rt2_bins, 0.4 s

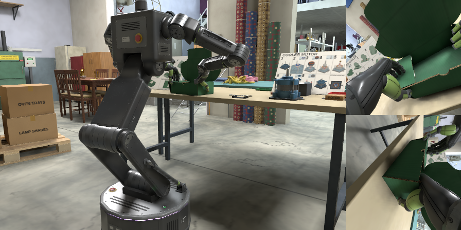R 458 -160 809, 65 -23 -72, 28 96 -5, 16, tips 15 33 123, 21 64 125, 4 64 125, -12 63 121, -27 62 109. L 449 72 863, 30 -1 -95, -95 8 -30, 53, tips 15 -13 124, 21 -80 125, 4 -82 123, -13 -77 121, -27 -78 110. Base. Camera -1125 -916 968, 83 53 -18, 54 -84 -1

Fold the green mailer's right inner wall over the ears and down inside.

0 128 128 128 128 128 128 255 131 151 115 128 116 123 128 121 125 128 124 126 128 127 128 128 128 128 128 128 128 122 128 128 128 128 128 128 128 128 128 128 128 128 128 128 128 128 128 128
